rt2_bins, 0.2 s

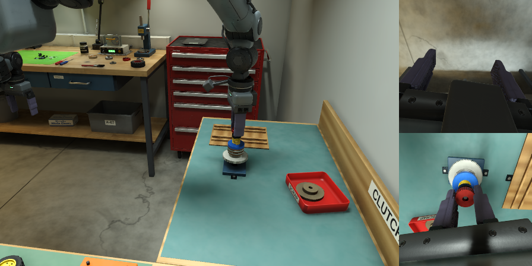R 165 -633 135, 0 0 -100, 92 40 0, 29. L 268 287 33, 0 0 -100, 0 -100 0, 94. Base. Camera -609 -759 522, 85 27 -46, 30 -95 0

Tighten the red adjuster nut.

0 128 128 128 128 128 123 145 128 128 128 128 128 128 0 128 128 128
